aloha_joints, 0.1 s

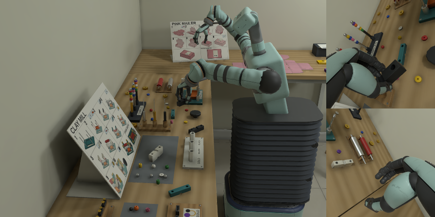R joints 9 94 53 118 145 -111 50, 400 -362 226, -1 0 -100, 91 42 0, 39, tips 12 13 104, 20 65 105, 6 65 105. L joints 83 114 -57 119 135 -62 5, 473 329 131, 0 1 -100, -78 62 1, 12, tips 12 -28 104, 20 -52 105, 5 -52 105. Torso joints 128. Base. Camera 407 1779 783, 10 -90 -43, -99 -10 -2
[1.441, 1.987, -0.991, 2.079, 2.353, -1.084, 0.093, 0.15, 0.012, -0.028, 0.104, 0.020, -0.052, 0.105, 0.005, -0.052, 0.105, 0.162, 1.636, 0.922, 2.053, 2.522, -1.943, 0.865, 0.48, 0.012, 0.013, 0.104, 0.020, 0.065, 0.105, 0.006, 0.065, 0.105, 0.128, 0.000, 0.000, 0.000]

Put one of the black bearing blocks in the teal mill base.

[1.438, 1.990, -0.996, 2.073, 2.361, -1.079, 0.078, 0.00, 0.016, -0.055, 0.092, 0.018, -0.037, 0.099, 0.004, -0.039, 0.099, 0.164, 1.646, 0.918, 2.056, 2.521, -1.936, 0.868, 0.49, 0.012, 0.013, 0.104, 0.020, 0.065, 0.105, 0.006, 0.065, 0.105, 0.128, -0.003, -0.010, 0.000]
